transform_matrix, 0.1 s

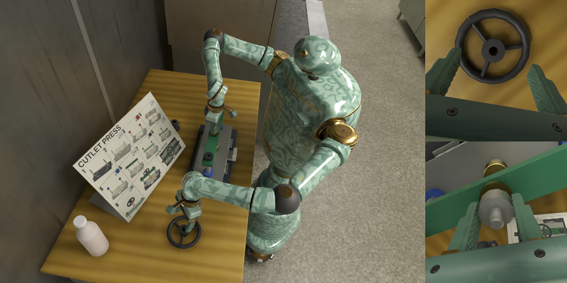R 387 -96 1143, 0 0 -100, 60 80 0, 37. L 616 247 1060, 24 5 -97, 20 -98 0, 80. Base. Camera 679 718 2051, -22 -62 -76, -95 30 3
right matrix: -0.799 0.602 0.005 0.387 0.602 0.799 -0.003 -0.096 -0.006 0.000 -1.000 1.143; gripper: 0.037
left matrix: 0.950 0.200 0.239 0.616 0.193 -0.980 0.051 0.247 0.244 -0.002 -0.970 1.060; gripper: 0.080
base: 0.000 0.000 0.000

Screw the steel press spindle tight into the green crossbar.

right matrix: -0.438 0.899 0.002 0.386 0.899 0.438 -0.005 -0.096 -0.006 0.000 -1.000 1.143; gripper: 0.000
